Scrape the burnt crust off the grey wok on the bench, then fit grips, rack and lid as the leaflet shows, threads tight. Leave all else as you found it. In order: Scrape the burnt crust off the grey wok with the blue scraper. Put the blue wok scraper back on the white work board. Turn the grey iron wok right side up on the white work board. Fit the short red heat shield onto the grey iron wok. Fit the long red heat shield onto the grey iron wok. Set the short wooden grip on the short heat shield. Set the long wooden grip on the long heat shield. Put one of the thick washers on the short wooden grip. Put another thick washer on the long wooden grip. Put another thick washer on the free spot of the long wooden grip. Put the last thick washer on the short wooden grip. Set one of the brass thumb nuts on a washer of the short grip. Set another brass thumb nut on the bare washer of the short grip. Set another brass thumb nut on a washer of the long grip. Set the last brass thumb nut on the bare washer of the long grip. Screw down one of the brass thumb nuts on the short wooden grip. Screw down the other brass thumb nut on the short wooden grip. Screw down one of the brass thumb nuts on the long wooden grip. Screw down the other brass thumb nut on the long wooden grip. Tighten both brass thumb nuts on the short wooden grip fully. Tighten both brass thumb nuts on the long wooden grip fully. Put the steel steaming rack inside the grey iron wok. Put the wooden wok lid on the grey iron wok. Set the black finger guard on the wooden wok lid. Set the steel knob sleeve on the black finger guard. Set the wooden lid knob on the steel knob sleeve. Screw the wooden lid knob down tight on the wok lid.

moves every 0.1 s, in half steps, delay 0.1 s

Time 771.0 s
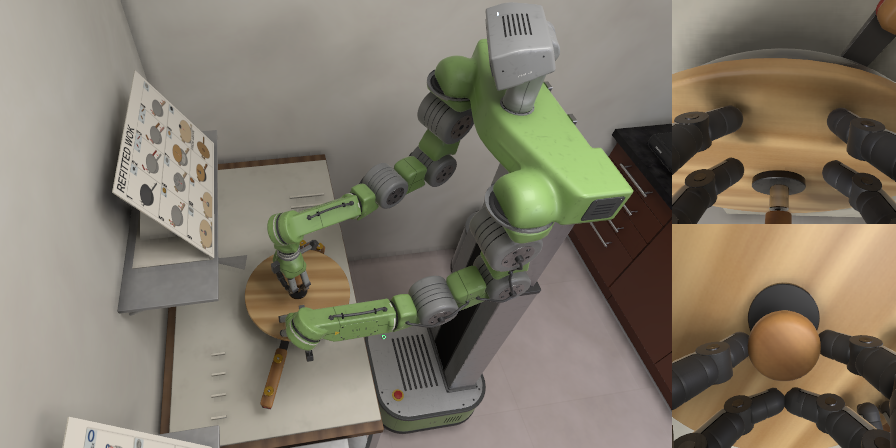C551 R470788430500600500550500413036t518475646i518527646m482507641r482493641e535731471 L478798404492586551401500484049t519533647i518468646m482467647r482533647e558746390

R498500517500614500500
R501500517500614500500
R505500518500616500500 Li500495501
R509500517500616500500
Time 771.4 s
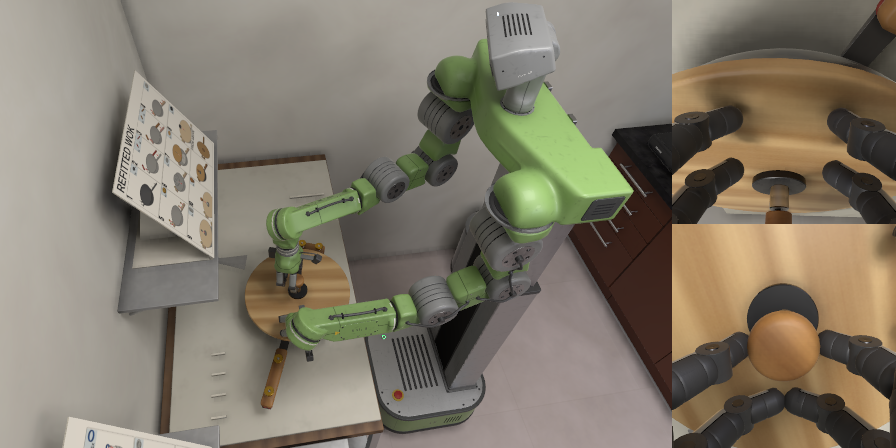C551 R470788434500600500472500404036t518474646i518526646m482507641r482493641e535728473 L478798404492586551401500484049t519533647i518468646m482467647r482533647e558746390

R512500514500616500500 Li500495502
R513500512500614500500
R516500509500614500500
R517500505500614500500
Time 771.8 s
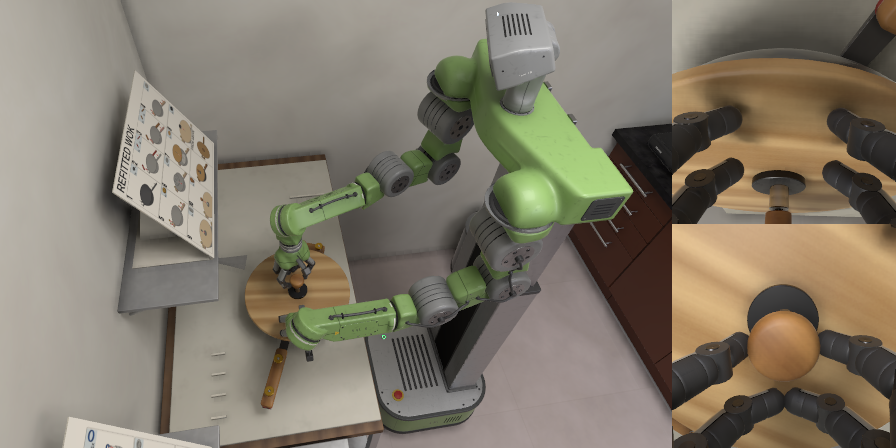C551 R472788436500600500411500454036t518475646i518526646m482507641r482493641e538724475 L478798404492586551401500484050t519533646i518467646m482467647r482533647e558746390

R516500504500606500500t500508498i500489497 Lt500501501
R513500501500588500500t500499500i500499500m500499500r500501500
R510500501500560500500i500501500m500501500r500499500
R506500500500530500500t500499500i500502500m500502500r500498500
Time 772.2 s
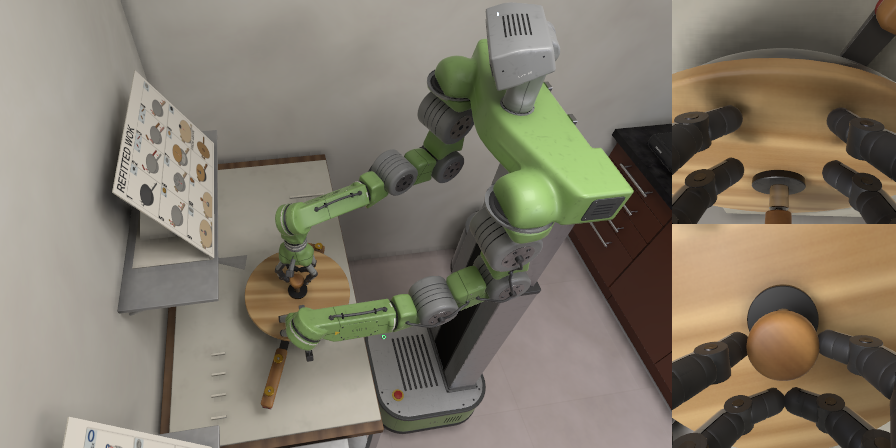C551 R475788437500600500402500521038t518473647i518527647m482507641r482493641e541724476 L478798404492586551401500484050t518533647i518467647m482467647r482533647e558746390

R500500500500494500500t500499500i500502500m500503500r500497500
R494500500500460500500t500498500i500503500m500503500r500497500 Lt499502500
R490500502500430500500t500494500i500505500m500514503r500486503
R486500500500404500500t500496500i500504500m500517504r500483504 Lt500501499
